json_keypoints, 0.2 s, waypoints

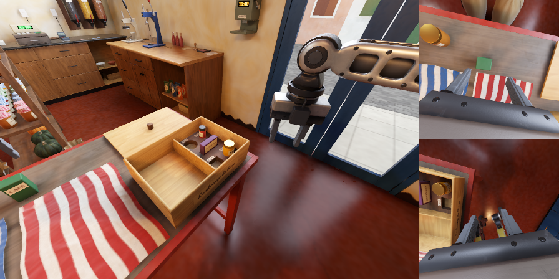R 458 -183 1002, 0 0 -100, -22 -98 0, 52. L 369 599 964, 18 18 -97, 74 -67 1, 78. Base. Head 3 40. Camera 125 4 1275, 76 4 -64, 5 -100 0
{"right": {"points": [458.2, -182.4, 1122.3, 466.3, -147.3, 1002.3, 450.5, -217.8, 1002.4]}, "left": {"points": [346.8, 576.8, 1080.0, 404.9, 565.7, 964.7, 332.6, 631.8, 963.5]}, "base": [0.0, 0.0, 0.000], "head": [0.052, 0.700]}

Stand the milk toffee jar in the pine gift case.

{"left": {"points": [323.8, 617.5, 1077.3, 381.6, 611.5, 961.5, 303.9, 671.1, 961.0]}, "base": [-0.1, 0.1, 0.000], "head": [0.053, 0.703]}
